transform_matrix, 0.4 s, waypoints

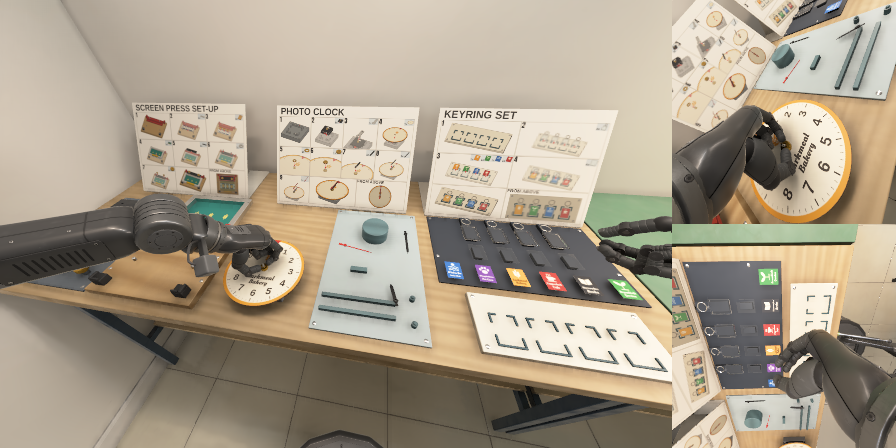R 498 -378 973, 55 67 -50, -32 -38 -87, 10, tips 15 35 124, 23 59 125, 6 59 125, -10 41 66, -22 39 60. L 451 243 841, 1 -2 -100, -78 62 -2, 4, tips 18 -33 106, 19 -60 108, 7 -44 65, -10 -42 58, -22 -41 53. Base. Head 10 32. Camera 174 15 1255, 72 15 -67, 17 -99 -3
right matrix: 0.769 -0.319 0.555 0.498 -0.640 -0.385 0.665 -0.378 0.001 -0.866 -0.500 0.973; gripper: 0.010; thumb: 0.015 0.035 0.124; index: 0.023 0.059 0.125; middle: 0.006 0.059 0.125; ring: -0.010 0.041 0.066; little: -0.022 0.039 0.060
left matrix: -0.622 -0.783 0.012 0.451 -0.783 0.622 -0.016 0.243 0.006 -0.019 -1.000 0.841; gripper: 0.004; thumb: 0.018 -0.033 0.106; index: 0.019 -0.060 0.108; middle: 0.007 -0.044 0.065; ring: -0.010 -0.042 0.058; little: -0.022 -0.041 0.053
base: 0.000 0.000 0.000
head: 0.173 0.559

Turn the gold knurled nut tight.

right matrix: 0.769 -0.319 0.555 0.498 -0.640 -0.384 0.666 -0.379 0.001 -0.867 -0.499 0.973; gripper: 0.009; ring: -0.010 0.040 0.066; little: -0.021 0.039 0.060
left matrix: -0.969 -0.246 0.006 0.451 -0.246 0.969 -0.024 0.240 0.001 -0.025 -1.000 0.840; gripper: 0.000; thumb: 0.018 -0.041 0.102; index: 0.020 -0.050 0.103; middle: 0.007 -0.045 0.064; ring: -0.010 -0.043 0.056; little: -0.022 -0.041 0.052
head: 0.172 0.559
